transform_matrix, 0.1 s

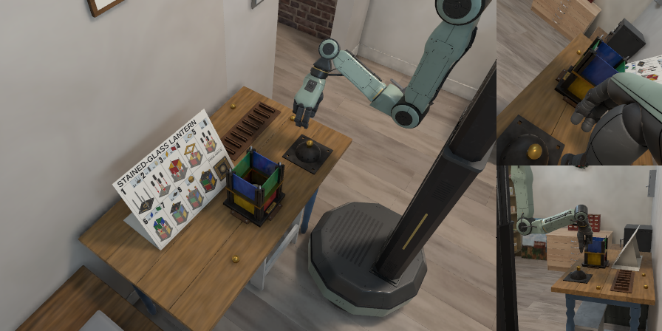R 403 102 191, 0 0 -100, 3 100 0, 44, tips 19 25 148, 31 88 150, 8 88 150, -13 48 79. Base. Camera -16 1113 1285, 34 -51 -79, -82 -57 1
matrix: -0.999 0.034 -0.003 0.403 0.034 0.999 0.001 0.102 0.003 0.001 -1.000 0.191; gripper: 0.044; thumb: 0.019 0.025 0.148; index: 0.031 0.088 0.150; middle: 0.008 0.088 0.150; ring: -0.013 0.048 0.079
base: 0.000 0.000 0.000

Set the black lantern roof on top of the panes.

matrix: -0.999 0.034 -0.004 0.402 0.034 0.999 0.000 0.102 0.004 0.000 -1.000 0.177; thumb: 0.020 0.025 0.148
